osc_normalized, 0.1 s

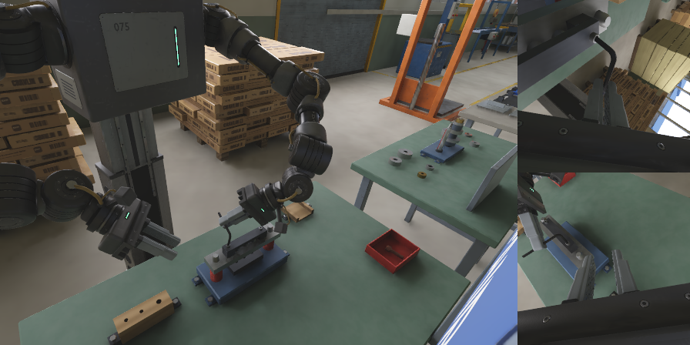R 459 -202 217, 58 55 -60, 69 -73 0, 24. L 435 -32 154, -56 -61 -57, -27 -51 82, 5. Base. Camera 828 -402 670, -52 65 -55, 75 65 6

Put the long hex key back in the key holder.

[-0.002, -0.002, 0.001, 0.000, 0.000, 0.000, 0.57, 0.000, -0.017, 0.002, 0.025, 0.006, 0.007, 0.99, 0.000, 0.000, 0.000]
